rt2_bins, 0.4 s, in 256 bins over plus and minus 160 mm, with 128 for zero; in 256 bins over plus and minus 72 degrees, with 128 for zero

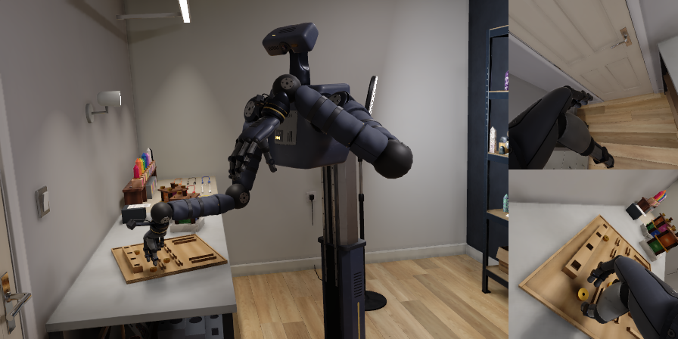R 524 -300 53, 0 -2 -100, -5 -100 2, 36, tips 15 21 125, 23 72 126, 6 72 125, -10 40 66, -21 39 60. L 457 320 436, 0 0 -100, -100 0 0, 96, tips 15 12 123, 21 -106 124, 4 -106 125, -13 -107 122, -28 -104 102. Base. Camera 1071 1307 625, -52 -84 -16, -84 54 -6

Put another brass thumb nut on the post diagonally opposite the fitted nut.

0 129 128 110 128 128 125 159 128 128 128 128 128 128 128 128 128 128 128 128 128 128 128 128 128 128 128 128 128 0 128 128 128 128 128 128 128 128 128 128 128 128 128 128 128 128 128 128
